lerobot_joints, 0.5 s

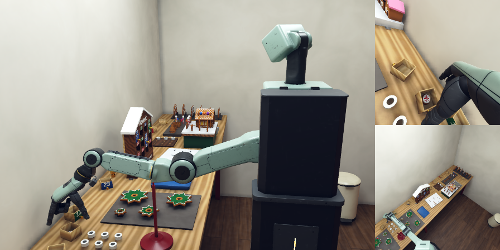R joints -96 64 39 13 -68 -21, -59 823 927, 1 0 -100, -43 90 0, 82, tips 20 -13 148, 20 125 148, 8 52 90, -13 49 80. Torso joints 545. Base. Camera -1072 160 1611, 95 17 -28, 17 -98 -2
{"j1.pos": -95.5, "j2.pos": 64.2, "j3.pos": 38.6, "j4.pos": 12.7, "j5.pos": -67.9, "j6.pos": -21.4, "grip.pos": 71, "thumb_x.pos": 19.7, "thumb_y.pos": -12.8, "thumb_z.pos": 147.5, "index_x.pos": 19.6, "index_y.pos": 124.8, "index_z.pos": 148.4, "middle_x.pos": 7.9, "middle_y.pos": 52.1, "middle_z.pos": 89.8, "ring_x.pos": -13.4, "ring_y.pos": 48.5, "ring_z.pos": 79.6, "t1.pos": 545.1, "forward.pos": 0.0, "left.pos": 0.0, "turn_left.pos": 0.0}

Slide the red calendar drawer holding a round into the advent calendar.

{"j1.pos": -94.3, "j2.pos": 62.5, "j3.pos": 42.1, "j4.pos": 13.7, "j5.pos": -69.7, "j6.pos": -13.0, "grip.pos": 52, "thumb_x.pos": 19.9, "thumb_y.pos": 5.5, "thumb_z.pos": 148.6, "index_x.pos": 19.7, "index_y.pos": 111.8, "index_z.pos": 150.2, "middle_x.pos": 7.9, "middle_y.pos": 52.2, "middle_z.pos": 89.1, "ring_x.pos": -13.3, "ring_y.pos": 48.8, "ring_z.pos": 79.2, "t1.pos": 545.1, "forward.pos": -0.1, "left.pos": 0.0, "turn_left.pos": 0.0}
